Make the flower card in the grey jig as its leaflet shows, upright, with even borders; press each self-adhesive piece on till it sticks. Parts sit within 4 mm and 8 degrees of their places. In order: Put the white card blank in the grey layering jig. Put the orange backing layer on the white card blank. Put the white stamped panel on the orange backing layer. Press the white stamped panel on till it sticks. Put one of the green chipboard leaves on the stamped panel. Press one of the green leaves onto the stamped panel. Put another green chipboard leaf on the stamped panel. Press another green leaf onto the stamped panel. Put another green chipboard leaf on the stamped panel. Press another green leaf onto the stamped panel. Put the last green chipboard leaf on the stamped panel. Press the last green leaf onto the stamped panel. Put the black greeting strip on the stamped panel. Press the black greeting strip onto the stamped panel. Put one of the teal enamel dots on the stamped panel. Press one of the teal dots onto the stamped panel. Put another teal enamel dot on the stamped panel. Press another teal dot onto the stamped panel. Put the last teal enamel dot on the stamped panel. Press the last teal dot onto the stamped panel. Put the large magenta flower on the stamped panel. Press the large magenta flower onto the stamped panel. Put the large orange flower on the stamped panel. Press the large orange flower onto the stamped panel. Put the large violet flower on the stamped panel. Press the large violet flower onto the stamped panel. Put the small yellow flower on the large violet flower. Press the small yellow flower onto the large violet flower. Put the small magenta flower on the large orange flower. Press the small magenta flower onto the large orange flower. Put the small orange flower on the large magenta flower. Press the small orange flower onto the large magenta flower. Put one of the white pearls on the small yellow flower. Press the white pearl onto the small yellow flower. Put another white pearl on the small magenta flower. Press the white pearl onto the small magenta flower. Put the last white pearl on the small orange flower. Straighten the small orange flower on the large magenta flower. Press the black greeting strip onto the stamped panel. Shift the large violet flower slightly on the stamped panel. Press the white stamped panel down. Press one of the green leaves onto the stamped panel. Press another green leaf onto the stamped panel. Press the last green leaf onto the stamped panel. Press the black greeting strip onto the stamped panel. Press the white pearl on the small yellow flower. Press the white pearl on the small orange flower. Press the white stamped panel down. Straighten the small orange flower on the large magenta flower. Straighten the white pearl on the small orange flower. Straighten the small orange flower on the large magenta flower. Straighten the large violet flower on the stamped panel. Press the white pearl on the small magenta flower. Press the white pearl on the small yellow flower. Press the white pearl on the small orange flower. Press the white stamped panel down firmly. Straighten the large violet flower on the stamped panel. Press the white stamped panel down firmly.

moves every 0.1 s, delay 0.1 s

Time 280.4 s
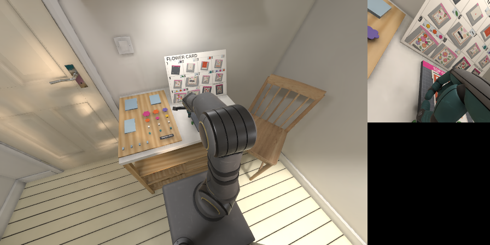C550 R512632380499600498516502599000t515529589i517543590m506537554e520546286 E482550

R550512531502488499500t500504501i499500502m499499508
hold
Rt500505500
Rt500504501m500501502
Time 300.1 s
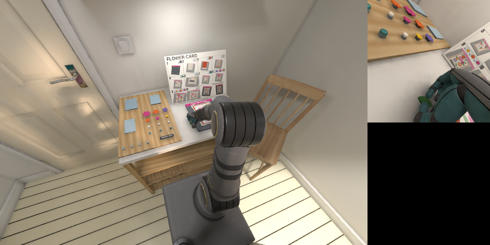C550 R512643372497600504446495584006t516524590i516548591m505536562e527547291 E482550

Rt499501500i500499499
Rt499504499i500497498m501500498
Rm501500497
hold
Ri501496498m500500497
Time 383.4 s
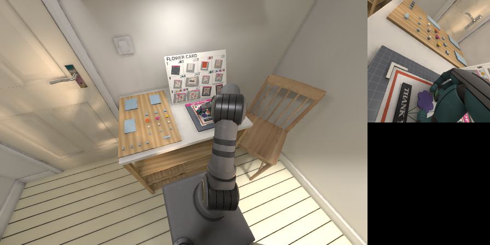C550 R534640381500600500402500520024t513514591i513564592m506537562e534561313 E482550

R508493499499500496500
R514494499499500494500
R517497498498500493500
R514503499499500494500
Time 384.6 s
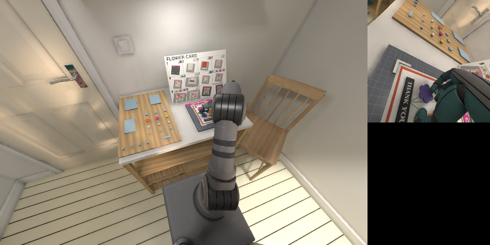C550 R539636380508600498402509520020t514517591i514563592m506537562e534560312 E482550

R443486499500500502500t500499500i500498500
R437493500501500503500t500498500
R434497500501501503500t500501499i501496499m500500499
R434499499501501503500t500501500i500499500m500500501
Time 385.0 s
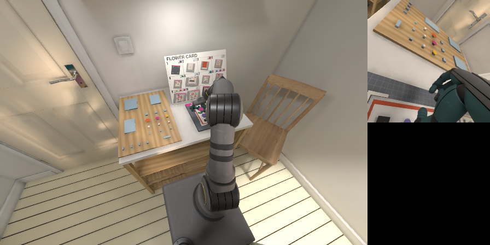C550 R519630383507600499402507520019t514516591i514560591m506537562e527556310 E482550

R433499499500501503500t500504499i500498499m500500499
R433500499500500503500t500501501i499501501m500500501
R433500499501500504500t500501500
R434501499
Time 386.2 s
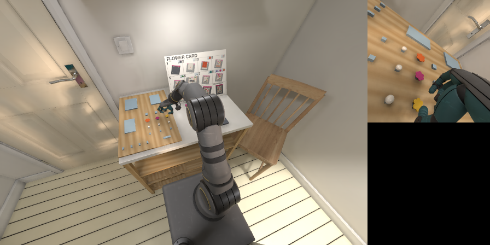C550 R474633382501600500402501521017t514519590i514560592m506537562e514557309 E482550

R501501500
R501507500
R501514501
R501516501
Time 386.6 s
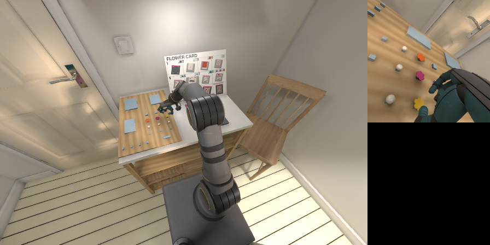C550 R474634382500600500402500521017t514519590i514560592m506537562e515557309 E482550

R501514500
R501508500
hold
hold
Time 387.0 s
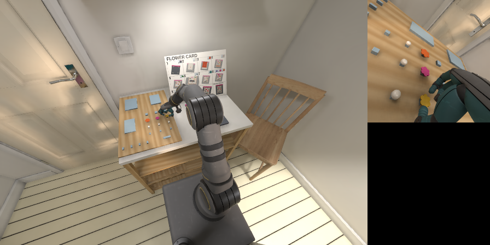C550 R474639382500600500402500521017t514519590i514560592m506537562e514558311 E482550

Rt500502500i500497500
R500500500t501505500i501495500
hold
Ri501495500
Ri500495500
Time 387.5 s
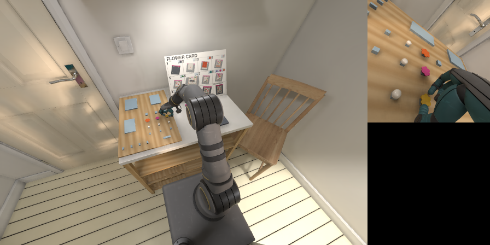C550 R474639382500600500402500521012t514522590i514557592m506537562e514558311 E482550

Rt499496500i500495500
Ri500495500
Rt500499500i500499500
Rt500503499i500498498m500500499
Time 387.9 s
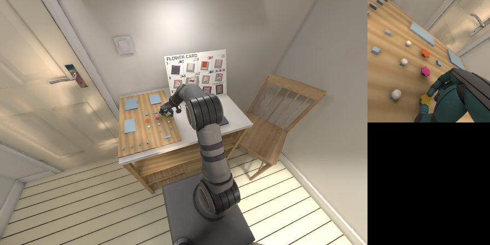C550 R474639382500600500402500521010t514521590i515551592m506537562e514558311 E482550

Rt501505499i501497498m500500497
hold
Rt501504499m500500497
Rt500503499m500500497
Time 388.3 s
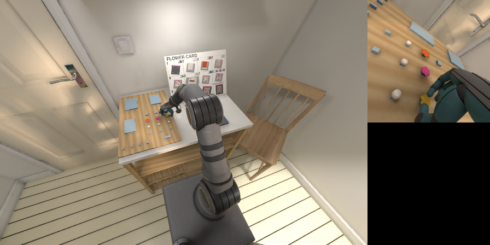C550 R474639382500600500402500521008t514523590i515551591m506537560e514558311 E482550

Ri500496498
Rm500500497
hold
hold
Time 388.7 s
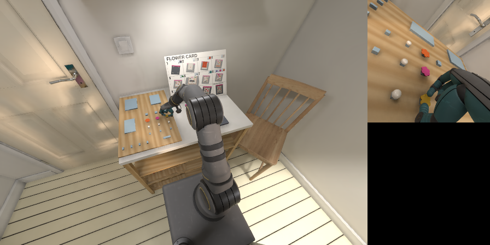C550 R474639382500600500402500521008t514524591i515552592m506537557e514558311 E482550

R500497501m500501498
R500493501
R501489501
R505487500e499496494
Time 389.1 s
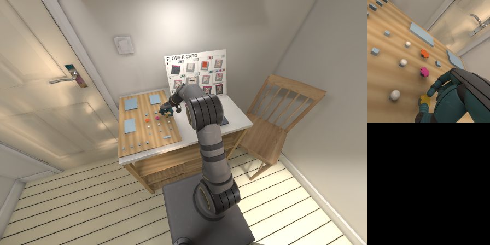C550 R474638382500600500402500521008t514524591i515552592m506538554e514558310 E482550

R522482501
R542479501
R560483502
R570489502500499500500
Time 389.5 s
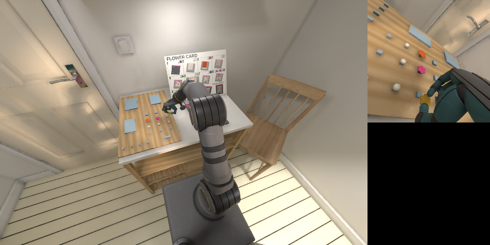C550 R482632382500600500402500521008t514524591i515552592m506538554e516556308 E482550

R575496502
R577499502
R577500502
R577501502
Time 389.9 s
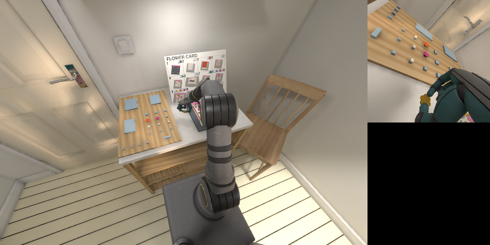C550 R504631383500600500402500520008t514524591i515552592m506538554e523555308 E482550

R576507502
R570512502500499500500
R551512501
R529507501
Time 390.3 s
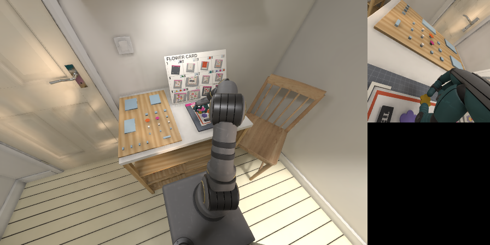C550 R529634381500600500402500520008t514524591i515552592m506538554e532558309 E482550

R512503500
hold
hold
hold
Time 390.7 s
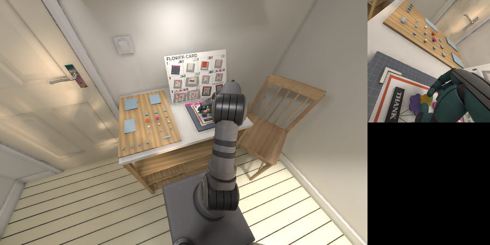C550 R534635381500600500402500520008t514524591i515552592m506538554e534560311 E482550

R500505500
R500509499
R500512499
R500511500i501497499e497503504
Rt500501500i500499500
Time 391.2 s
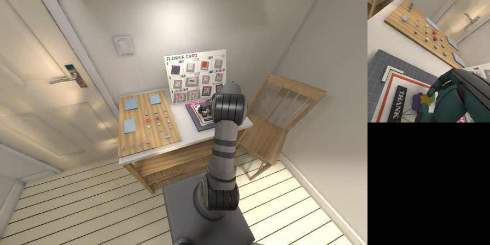C550 R534637381500600500402500520008t514524591i515552592m506538554e534560312 E482550

Rt500499500i500501500
Rt500498500
Rt500497500i500502499
Rt500497500i500504500
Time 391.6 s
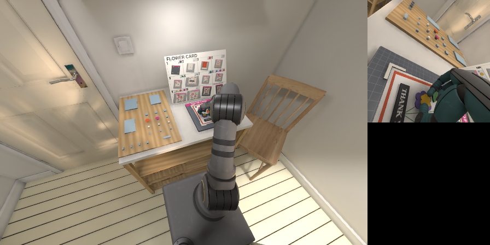C550 R534639381500600500402500520009t514523591i515552592m506538554e533561313 E482550

Ri499506500m500499504
Rm500500505
Rm500500505
Rm500500504
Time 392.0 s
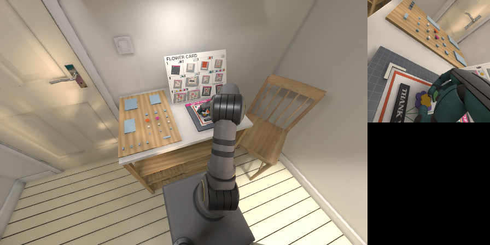C550 R534639381500600500402500520014t514520591i514557592m506537556e533561313 E482550

Rm500499503
Rm500499503
hold
hold
R503496500499500498500
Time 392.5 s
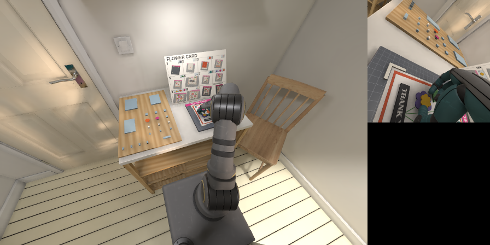C550 R534639381500600500402500520015t514520591i514559592m506536562e533561313 E482550

R506493499499500497500
R511494498499500494500
R514498498499500492500
R512503499
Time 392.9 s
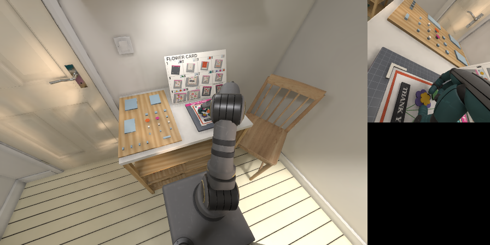C550 R536637381504600499402504520015t514520591i514559592m506536563e533560312 E482550

R507506500499500496500
R503506500
hold
hold
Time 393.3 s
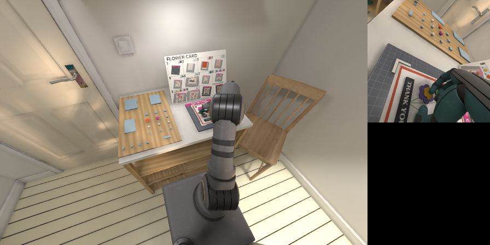C550 R537637383508600499402508520015t514520591i514559590m506536563e531559315 E482550

hold
R496491499t499497500i499503502
R488480499i499504502
R470476498500500500500
R453480497500500501500i500501500
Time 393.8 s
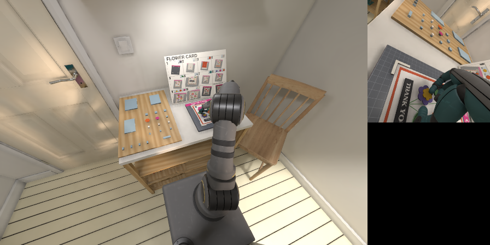C550 R538636380508600498402509520018t514518591i514561592m506536563e533559311 E482550

R441488496500500502500
R435494495i500499499
R433497495501501503500
R432499495501501503500
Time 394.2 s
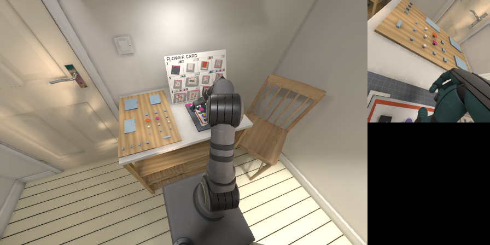C550 R524632379508600498402508520019t513517591i514562592m506536563e528556306 E482550

R432500495
R432500495500500503500
R431500495500500503500
R432500495501500503500e480502497
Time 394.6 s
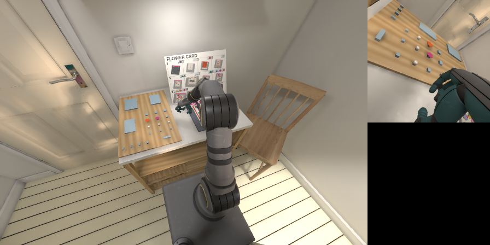C550 R498631380505600499402505521019t513517591i514561591m506536563e521554306 E482550

R432500495501500503500
R432501495501500503500
R433505495
R437509496501501502500
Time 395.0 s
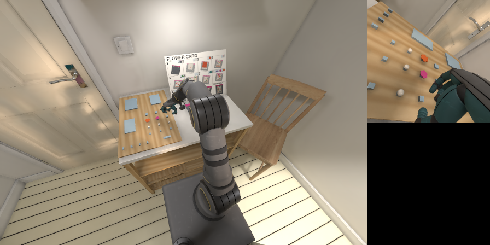C550 R479631379502600499402503520019t513517591i514561591m506536563e515554305 E482550

R454509496
R474506498
R490503499500500501500
hold
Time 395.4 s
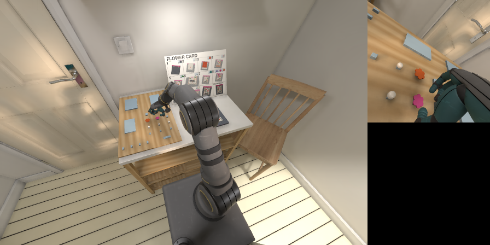C550 R460633378501600500402501521019t513517591i514561591m506536563e510557307 E482550

hold
hold
R501507500
R501513500
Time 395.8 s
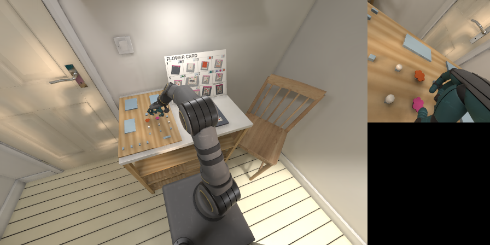C550 R459634378500600500402500521019t513517591i514561591m506536563e510557307 E482550

R501516501
R501514501
hold
R500504500
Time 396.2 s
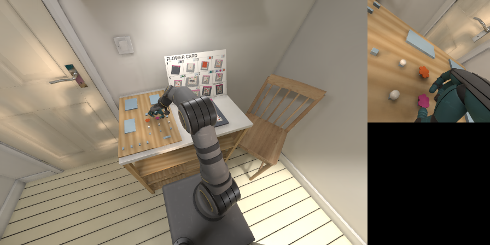C550 R460638378500600500402500521019t513517591i514561591m506536563e509558308 E482550

hold
Rt501503499i500497500
Rt501505499i501495500
Rt501505500
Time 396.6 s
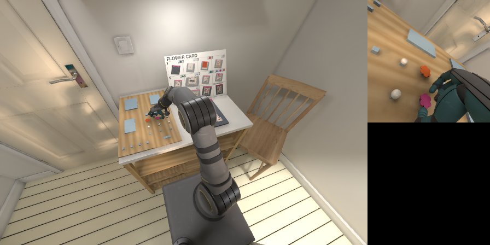C550 R460639378500600500402500521017t514518590i514560591m506536563e509558309 E482550

Ri501495500
Ri500495500
Rt499497500
Ri500495501
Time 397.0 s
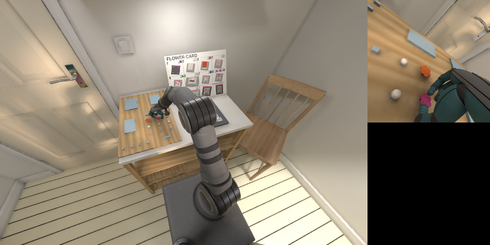C550 R460639378500600500402500521011t514522591i515554591m506536563e509558309 E482550

Rt500497500i501495501
Ri500497500
Rt500503499i500499498m500500499
Rt500505499i500498498m500500497
hold
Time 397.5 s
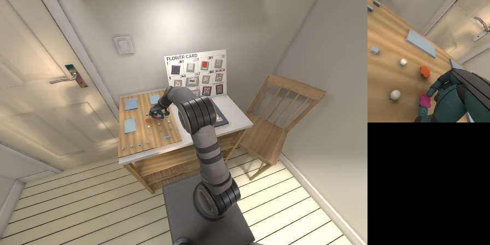C550 R459639378500600500402500521012t514519591i515551592m506536562e509558309 E482550

Rt501504499i501496498m500500497
Ri501496498m500500497
Rt500502499
Rt499500499i500497499m500500497
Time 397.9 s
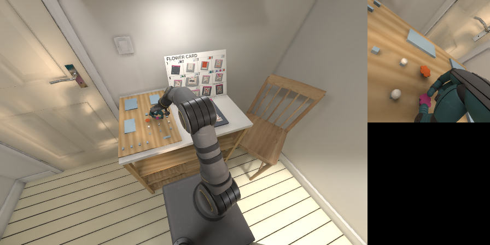C550 R460639378500600500402500521009t515523591i515552592m506536559e509558309 E482550

hold
Rm500500499
Rm500500501
hold
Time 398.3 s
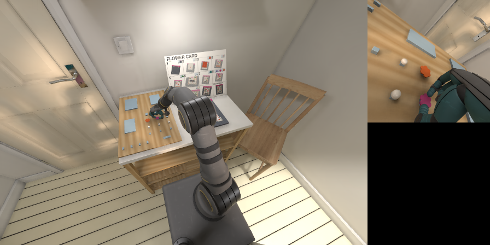C550 R459639378500600500402500521009t514522590i515551592m506536556e509558309 E482550

hold
R501496500
R501492500
R501489500
R504487501
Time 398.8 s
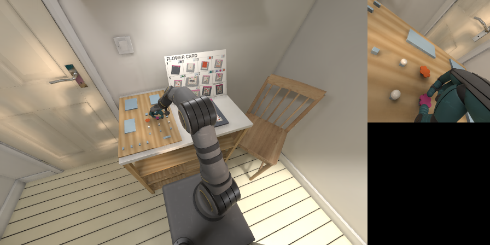C550 R460638378500600500402500521009t514522590i515551592m506536557e509558308 E482550

R522483504
R542479508
R561483512
R570489514
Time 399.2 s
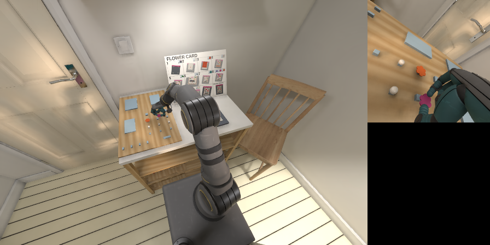C550 R465633379500600500402500521009t514522590i515551592m506536557e512556307 E482550

R574496514
R575498514
R577499514500499500500e518504511
R577500514
